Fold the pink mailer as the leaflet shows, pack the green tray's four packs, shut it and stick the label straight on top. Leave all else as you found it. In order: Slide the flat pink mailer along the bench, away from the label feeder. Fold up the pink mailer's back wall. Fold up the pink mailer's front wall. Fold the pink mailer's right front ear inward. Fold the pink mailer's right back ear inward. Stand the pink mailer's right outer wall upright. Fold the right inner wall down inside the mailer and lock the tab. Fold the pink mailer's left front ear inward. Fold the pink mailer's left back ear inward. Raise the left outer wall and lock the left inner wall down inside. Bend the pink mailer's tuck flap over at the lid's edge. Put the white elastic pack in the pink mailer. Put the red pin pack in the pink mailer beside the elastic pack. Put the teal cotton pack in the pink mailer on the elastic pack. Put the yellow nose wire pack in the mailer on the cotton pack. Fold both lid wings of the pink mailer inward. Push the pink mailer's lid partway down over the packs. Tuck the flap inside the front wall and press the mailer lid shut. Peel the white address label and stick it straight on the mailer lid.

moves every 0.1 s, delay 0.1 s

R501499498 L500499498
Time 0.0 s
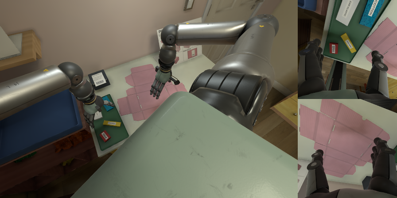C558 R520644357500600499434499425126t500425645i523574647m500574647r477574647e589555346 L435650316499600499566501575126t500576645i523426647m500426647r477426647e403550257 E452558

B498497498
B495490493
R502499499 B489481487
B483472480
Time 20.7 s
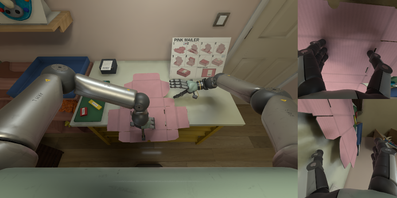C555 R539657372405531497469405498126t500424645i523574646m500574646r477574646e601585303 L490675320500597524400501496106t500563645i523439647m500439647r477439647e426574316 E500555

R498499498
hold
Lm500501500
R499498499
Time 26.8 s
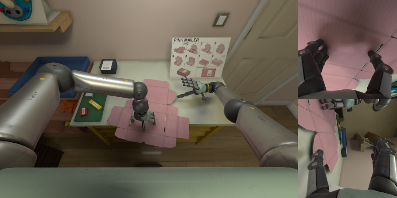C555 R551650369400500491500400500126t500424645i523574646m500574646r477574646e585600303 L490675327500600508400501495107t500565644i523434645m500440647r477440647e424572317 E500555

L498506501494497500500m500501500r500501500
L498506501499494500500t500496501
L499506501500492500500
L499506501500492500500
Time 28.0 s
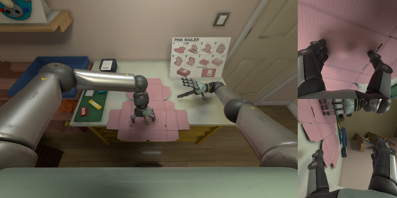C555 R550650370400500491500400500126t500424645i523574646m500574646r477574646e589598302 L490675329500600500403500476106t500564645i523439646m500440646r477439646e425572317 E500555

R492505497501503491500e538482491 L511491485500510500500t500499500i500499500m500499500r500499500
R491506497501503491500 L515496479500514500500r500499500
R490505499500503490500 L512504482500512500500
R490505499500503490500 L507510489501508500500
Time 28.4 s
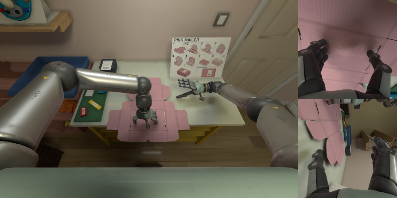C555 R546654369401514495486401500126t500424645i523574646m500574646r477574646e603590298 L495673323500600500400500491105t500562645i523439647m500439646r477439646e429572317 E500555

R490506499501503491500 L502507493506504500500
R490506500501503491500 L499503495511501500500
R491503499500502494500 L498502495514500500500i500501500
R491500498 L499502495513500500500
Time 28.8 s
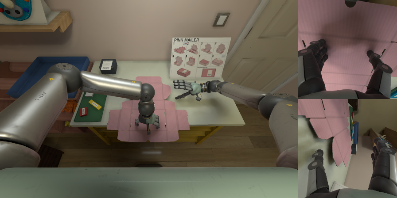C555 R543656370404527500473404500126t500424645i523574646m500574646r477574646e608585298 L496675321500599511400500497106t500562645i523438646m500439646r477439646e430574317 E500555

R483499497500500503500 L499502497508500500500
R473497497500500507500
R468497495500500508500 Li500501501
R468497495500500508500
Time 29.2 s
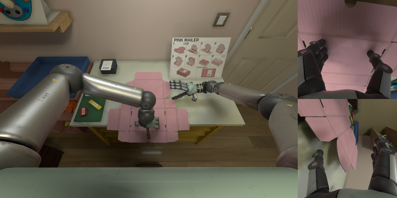C555 R534656369402521500479402500126t500424645i523574646m500574646r477574646e606589298 L496675320500598520400500497106t500563645i523438646m500439646r477439646e431574317 E500555

R468497494500500508500 Li500502501
R470497495501500507500
R482498497501501505500 L499498504497499500500
L499494509494499500500
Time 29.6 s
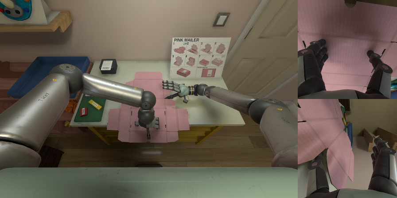C555 R521655367400510500490400500126t500424645i523574646m500574646r477574646e602595297 L497675320500598520400500497106t500563645i523439647m500439646r477439646e431574317 E500555

R500499499500500500500 L500492515494497499500
L501493518495494499500i500499500
Rt500500499 L502497519496492499500
L502501517496492499500
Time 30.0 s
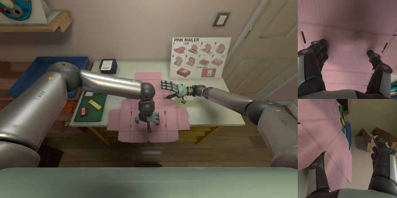C555 R521655367400509500491400500126t500424645i523574646m500574646r477574646e602595297 L497673327500599511400501490106t500563645i523440647m500439646r477439646e431572317 E500555

L501506510496495499500
L500510504495498499500r500501500
L499512501495500500500
Rt500501501 L498514500495500500500
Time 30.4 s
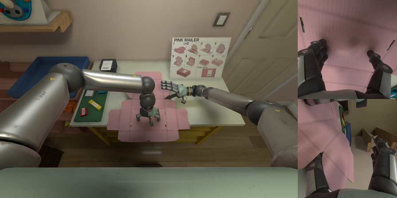C555 R521655367400509500491400500126t500423644i523574646m500574646r477574646e602595297 L498675331500600504401501484107t500563645i523440647m500439646r477439646e432574317 E500555

L498513500497500500500
Rt500503502 Li500499500
Rt500505503
Lt500497501i500498500
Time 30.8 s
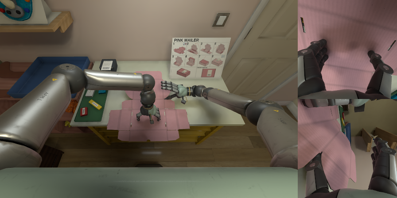C555 R521655367400509500491400500126t500421643i523574646m500574646r477574646e601595298 L498675332501600500401501484108t500565644i523440646m500439646r477440646e433574318 E500555

R499497501500500501500t500506503
R501495501500498507500t500507503 L497512498t500496502r500499501
R504492500500496513500t500507503 Li500497500
R506489498500495516500t500508503 Lt500495502m500500501
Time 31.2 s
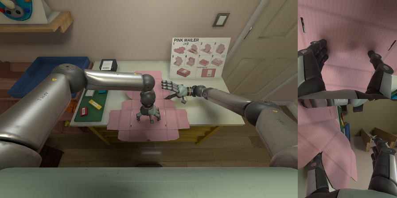C555 R522654367400505499495400500126t500422644i523574646m500574646r477574646e599597298 L498675332501600500401501484108t500565644i523440646m500439646r477440646e433574318 E500555

R507487494500495516500 Lt500495502
R506484489500494514500 Lt500495502i500497500
R504481485500493510500t500508504 Lt500494502i500497500
R502482483500494505500t500509504 Li500499500m500501500r500499500
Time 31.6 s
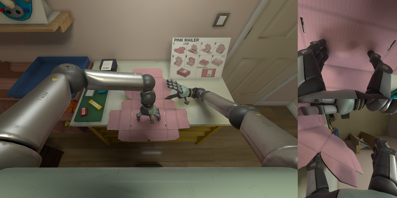C555 R526649365402482492518402502126t500422644i523574646m500574646r477574646e589604298 L498675332500600501401500483108t500564645i523438646m500439647r477439647e433574318 E500555

R500485481500495502500 Li500501500
R499491486499497501500t500509504
Lt500493501i500502500
hold
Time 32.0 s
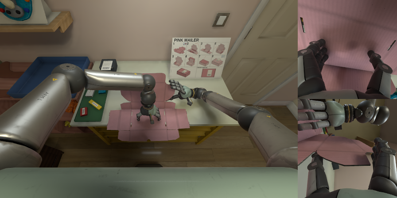C555 R526643358404478485522403503126t500425645i523574646m500574646r477574646e597602295 L498675332500600501401500483108t500564645i523437646m500439646r477440647e433574318 E500555

Lr500498500
R499499499 L497513497500501500500t500492502i500503501
R499498494t500504501 L497512497506501500500
R498497489 L497512495514501500500t500492502e496503499
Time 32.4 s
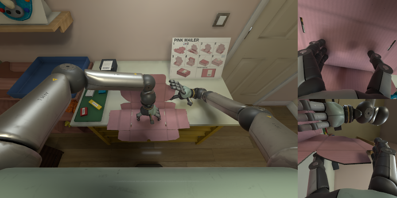C555 R527643358404478485522403503126t500427646i523574646m500574646r477574646e598602294 L498675332500600502401500483108t500564644i523437646m500438646r477439646e433574318 E500555

R498498485500499500500 L497512495518501499500t500491502i500504501r500501500
R499500484t500503500 L497512495518501499500
R499502483t500502500 L497513495518501499500i500504502
R499504483 L497513496519502498500t500490502i500505502
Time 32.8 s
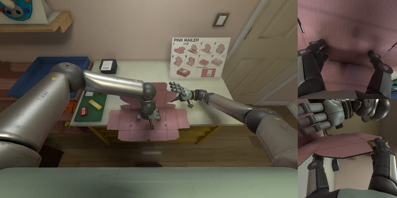C555 R526643352404478484522402502126t500427646i523574646m500574646r477574646e604601291 L498674332499596527401504484107t500564644i523437645m500440647r477439646e433574318 E500555

R499507485t500501500 L497513496519502498500m500499500
R498511486498499500500t500500501 L497514497517501498500i500506502
R498513488498498499500t500499500 L497514499510501498500t500490503i500507503
R498513491499498499500t500497499
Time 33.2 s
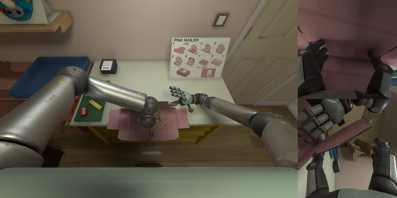C555 R526645346404478483522403503126t500429647i523574646m500574646r477574646e606602289 L498674331499587550401507486106t500563644i523436646m500439647r477439646e436578318 E500555

R498509496t500495498 L498514501i500508503
R499505498499499499500t500493497 L498514501501501498500i500509503
Rt500491497 Li500510502
R499500502t500490496
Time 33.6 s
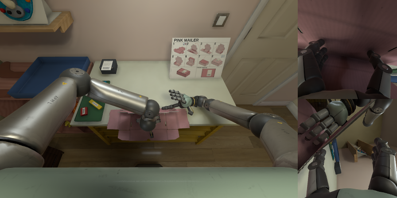C555 R526648344404478482521402503125t500431647i523574646m500574646r477574646e605603289 L498674331499586551401507486106t500563645i523436646m500439647r477439646e437578318 E500555

R500491512499501500500t500489496 Li500511502
R500483525499502501500t500489495 Li500511503
R499488535t500492496 Li500512503
R499499539499501499500 L497514502500501498500
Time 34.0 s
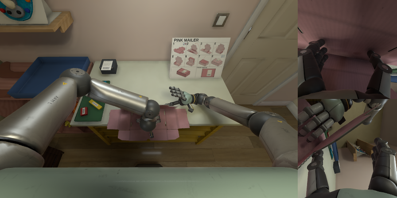C555 R526644350404477483522403503126t500423644i523574646m500574646r477574646e604602291 L498674331499586551401507486107t500563645i523437646m500439647r477439646e437578318 E500555

R503510535500504497500 L497515503493501498500t500490502i500512503
R509517529500507495500t500501501 L497515504486501498500i500513503
R523514520501507490500t500504502 L497515504484501499500e486496500
R537508512501505485500t500505502 L498515503483501499500t500490502i500514503e490497500
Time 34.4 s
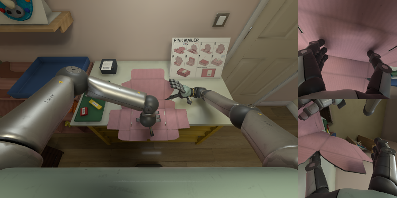C555 R529648365402483489517401502126t500419643i523574646m500574646r477574646e590602300 L498674331499593538401505485106t500563645i523436646m500439647r477439646e434574318 E500555

R549502505501502483500t500504502 L498515503483501499500i500515503
R549499501501501485500 L498515502485501499500
R531498500501501490500 L497514500491501499500t500489502i500515502
Li500515502
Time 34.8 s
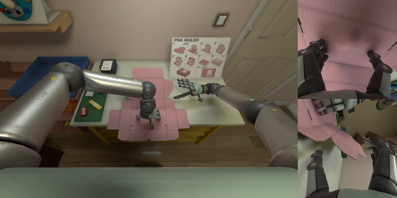C555 R547650368400503493497400500126t500423644i523574646m500574646r477574646e601594298 L498675332500599516401502484107t500564645i523437646m500439647r477439646e432573318 E500555

R498499500t500501500 Li500515502
Lt500488502i500515502
Li500516502
Lt500487502
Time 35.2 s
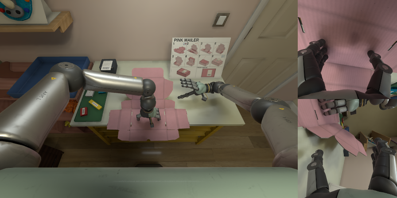C555 R550650367400507493493400499126t500425645i523574646m500574646r477574646e603592298 L498675332500599513401502484108t500564645i523438646m500439647r477439646e432573318 E500555

hold
R498500500 Li500517503
Lt500486502
R498500500
hold
Lt500486502i500518503
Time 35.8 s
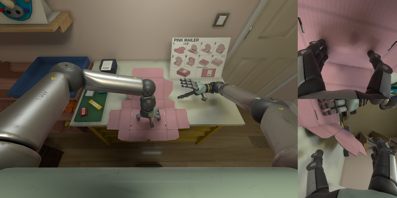C555 R549650368400507493493400499126t500425645i523574646m500574646r477574646e603593298 L498675332500599513401502484107t500564645i523437646m500439647r477439646e432573318 E500555

Li500519503
R499500494500501499500t500501500i500499500m500499500r500499500 L498508498
R500500483499503498500t500505502i500497501m500497501r500497501 L498500498t500485502
R502500474499505498500t500502500i500499500m500498500r500499500 L495494501499502500500i500519503
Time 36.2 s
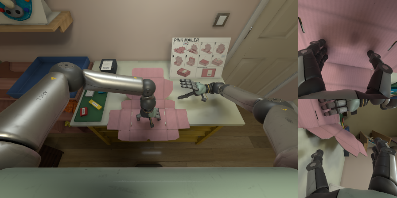C555 R549650364400508495492400500126t500426645i523573647m500573647r477573647e610590294 L498674331500599513401502484101t500558646i523444648m500439647r477439646e432572318 E500555

R503499470500506497500t500504500i500496500m500496500r500496500 L489491505497504500500t500491501
R502498470500506497500t500503500i500496500m500496500r500496500 L482492510494507500500t500506500i500499500
R500499471500506497500t500503500i500496500m500496500r500496500 L473498516492510500500t500511499i500487498
R498501472499505497500t500503500i500496500m500496500r500496500 L476505514492508500500t500511498i500485498
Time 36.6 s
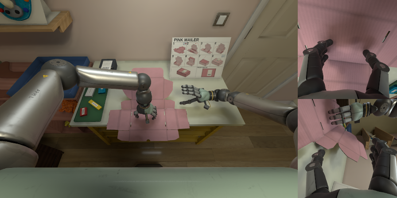C555 R550650352401513504488401502120t500430646i523568647m500568647r477568647e625585281 L490672336500600504400501494099t500556647i523451649m500439647r477439646e425569318 E500555

R498503472499505497500i500496500m500496500r500496500 L487510507496504500500i500489498
R497505472500505498500t500503499i500496499m500496499r500496499e515492479 L497512501i500494499
R496506470500506498500t500503499i500496499m500496499r500496499e513493481 L500512498i500497499
R494506471499506497500t500505500i500496500m500496500r500496500 L499511498
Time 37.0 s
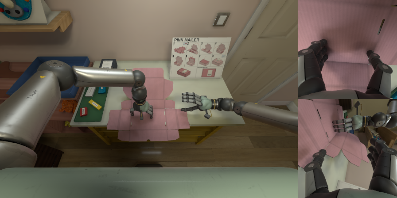C555 R550652341402516511484401503112t500433645i523563647m500563647r477563647e631582273 L488675338501600500400501498106t500563645i523442647m500439647r477439646e425570317 E500555

R493507472499505497500t500503500i500495500m500495500r500495500 Li500496500
R492508472499505497500t500505500i500494500m500494500r500494500
R493508473499506497500t500503500i500495500m500495500r500495500 Lt500499501i500495500
R494507472500506498500t500506500i500495500m500495500r500495500 Lm500501500
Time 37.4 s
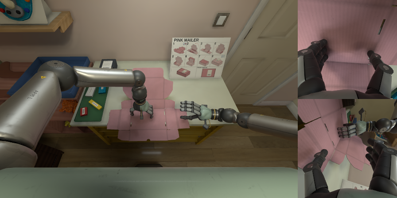C555 R547655330404521520480402507101t500438645i523557646m500557646r477557646e636579265 L488675339501600500400501498107t500563644i523442646m500439647r477439646e425571318 E500555

R494507472500505498500t500508499i500495500m500495500r500495500 L499511498i500494500
R493506472499505497500t500510499i500495500m500495500r500495500
R493507472499506497500t500504500i500498500m500498500r500498500 Li500493500
R493507472500506497500t500506501i500494500m500494500r500494500 Lt500498501i500492500
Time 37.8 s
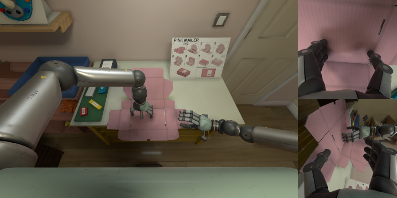C555 R545658318407525528477403509087t500447645i523552646m500551646r477552646e639577258 L488675339500600499400500498107t500563644i523442647m500439647r477439646e425571318 E500555

R493507472500505497500t500497500i500498500m500498500r500498500
R494507472499505497500t500501500i500496500m500496500r500496500 Li500491499
R494507472499506497500t500503499i500495500m500495500r500495500
R493507471499506497500t500508500 Lt500498501i500491499
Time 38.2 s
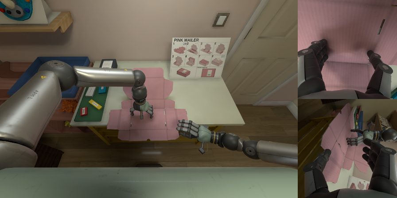C555 R542662304412530537473404513082t500448645i523547646m500547646r477547646e641575251 L488675339500600499400500498106t500563645i523439647m500439646r477439646e426571318 E500555

R493506472500505498500t500510500i500495500m500495500r500495500 Lt500498502i500493499
R488509473500505498500t500511500i500495500m500495500r500495500 Li500503500m500499500
R480513476499506497500i500495500m500495500r500495500 Lt500496502i500505501
R470517483t500501500i500495500m500495500r500495500e489526509 Li500505500
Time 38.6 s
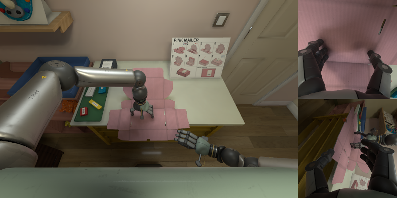C555 R537666293416533544471406516065t500458645i523541646m500541646r477541646e640579248 L488675339500600500400500498107t500564645i523436646m500440646r477440646e426571319 E500555

R459521494500502499500t500501500e482537517 Li500503500
R456519508t500503500i500499500m500499500r500499500 Lm500498501
R461512515t500508499i500497500m500497500r500497500 Lt500495501i500502501r500499501
R467505519t500501500i500499500m500499500r500499500
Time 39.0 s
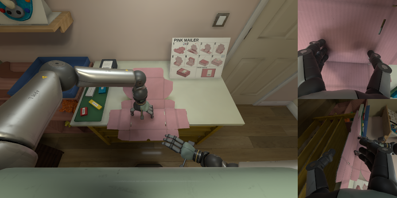C555 R520674294417533545471406516059t500461645i523538646m500538646r477538646e632594256 L488675339500600500400500498106t500564645i523438646m500440646r477439647e426571318 E500555

R472500521
R479498517t500498500m500501500 Li500501500r500499500
R490499508
Lt500495501i500502500
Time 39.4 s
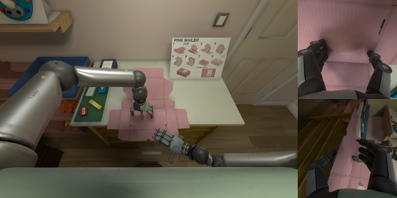C555 R512674300417534545470406516059t500461645i523537646m500538646r477537646e628599260 L488675339500600500400500498106t500563645i523439647m500439647r477439647e426571318 E500555

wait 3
Lt500495501
R500500501
hold
Lt500494501
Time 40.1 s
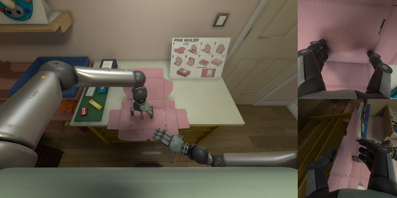C555 R512674301417534545470406516059t500461645i523537646m500538646r477537646e628599260 L488675339500600500400500498106t500563645i523439646m500439647r477439647e426571318 E500555

hold
Lm500499500r500500499
R499498500
R498488501498498497500
R497478504497496495500 L499511498500500500500m500499500
R497474509497494493500 Lr500500501
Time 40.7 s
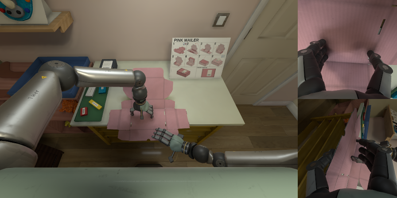C555 R511669301418538542466408517060t500460645i523537646m500538646r477537646e630595261 L488675339500600500400500498107t500563645i523439646m500439646r477439646e426571318 E500555

R496473514496493493500e508475516
R496474519497494494500
R497478523499495496500t500504500
R498483527501497500500t500505500 Li500502501
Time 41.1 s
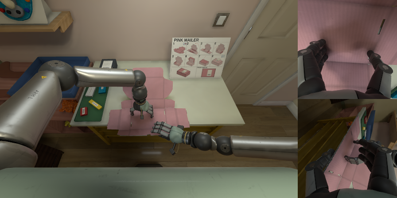C555 R511659307418547533457412518063t500457645i523537646m500538646r477537646e633586267 L488675340500600500400500497107t500563645i523439646m500438646r477439646e426571318 E500555

R499488528502498503500t500506500
R500495529502499504500t500506500 Lr500501500
R500500529503500505500t500507500
R500504527503500505500 Lm500500501
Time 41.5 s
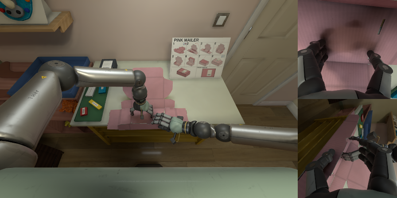C555 R511657317415542532461409516061t500459645i523537646m500538646r477537646e632586270 L488675340500600500400500497107t500563645i523438646m500438646r477439646e426571318 E500555

R501507524503500505500t500506500
R500506516 Lt500494502
R499502506 Li500503501m500501500
R499496493501501498500t500498501
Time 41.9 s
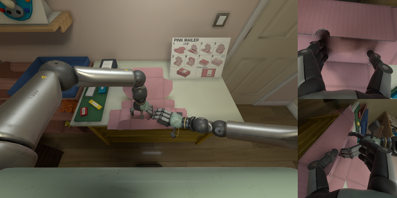C555 R511659323413538532465407514053t500467644i523537646m500538646r477537646e630588271 L488675340500600500400500497107t500563645i523439647m500438647r477439646e426571318 E500555

R498494481500500495500t500496501e506492496
R498499473498500494500t500495501e505493495
R497504473498501495500t500494501e503499493
R498511474499501496500t500494500e501505493
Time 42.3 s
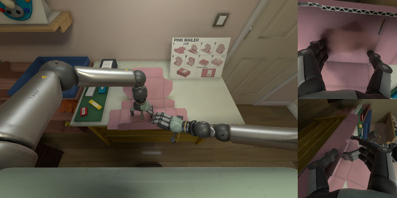C555 R511658313417545532459410516056t500464645i523537646m500538646r477537646e632585268 L488675339500600500400500497107t500563645i523439646m500439646r477439646e426571318 E500555

R498515476499501496500t500495500e499507495
R498510486t500498500 Lm500501501r500500501
hold
Rt500501500
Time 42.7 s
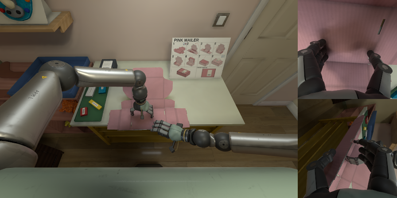C555 R510662306418548533456412517060t500460645i523537646m500538646r477537646e632587267 L488675339500600500400500497106t500563645i523439647m500439647r477439647e426571318 E500555

Li500503501r500499500
R503500501499500499500
R521502503495498497500 Lt500493501
R540503506492495494500
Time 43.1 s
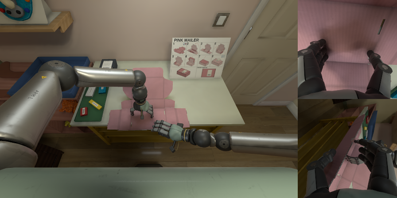C555 R512663306419549532455413519060t500460645i523537646m500538646r477537646e632587267 L488675339500600500400500497106t500563645i523439647m500439647r477439647e426571318 E500555

R550503509490494493500 Lm500502500
R548502511490495493500
R534497518494494496500
R516491526499493498500 Lt500493502
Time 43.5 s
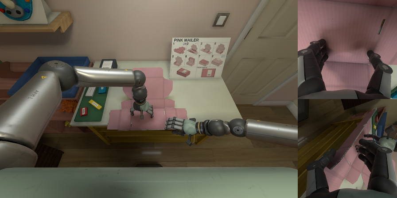C555 R533664312422560517444421525060t500460645i523537646m500538646r477537646e638574263 L488675340500600500400500497106t500563645i523439647m500439647r477439647e426571318 E500555

R499489530501492500500 Li500504501
R486489528502491501500e489501527
R476491523504491501500
R470495516504491501500
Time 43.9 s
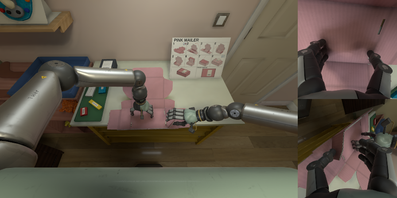C555 R529659323420559509442420515060t500460645i523537646m500538646r477537646e634574273 L488675339500600500400500497106t500563645i523439647m500439647r477439647e426571318 E500555

R467500504504491502500t500501499
R467503494504491502500
R471507485503491501500
R478509480503491501500
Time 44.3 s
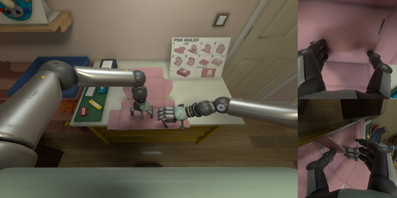C555 R516660321418557500443418502059t500461644i523537646m500538646r477537646e628579281 L488675339500600500400500497106t500563645i523439647m500439647r477439647e426571318 E500555

R486506484
R497500495
R513489509498505499500
R527478520496510498500
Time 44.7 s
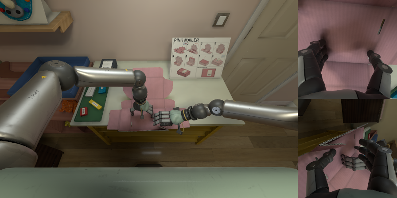C555 R515660319418557500443418501059t500461644i523537646m500538646r477537646e628579281 L488675339500600500400500497106t500563645i523439647m500439647r477439647e426571318 E500555

R535474518498508497500e517476485
R536478513501502496500e515474487
R526487517507491494500e503482503
R516494526511481493500e490490521
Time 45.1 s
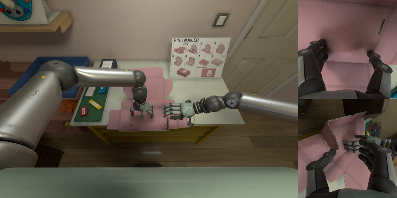C555 R529652327421562503438421499059t500461644i523537646m500538646r477537646e633570277 L488675340500600500400500497106t500563645i523439647m500439647r477439647e426571318 E500555

R510498530513477492500e482490533 Li500504501
R509499530514477492500e480489533
R509498530514477492500 Lt500492501
R510498529513477491500
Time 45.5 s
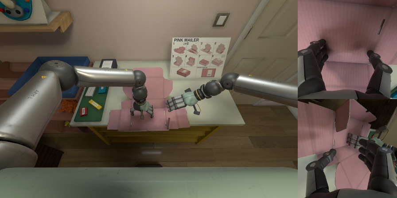C555 R535651340430571490437433461059t500461644i523537646m500538646r477537646e625565290 L488675339500600500400500497106t500563645i523439647m500439646r477439647e426571318 E500555

R510500528513477491500
R511504527514477492500 Lm500502501r500499500
R514517524513478492500
R515530521512481492500 Li500505501
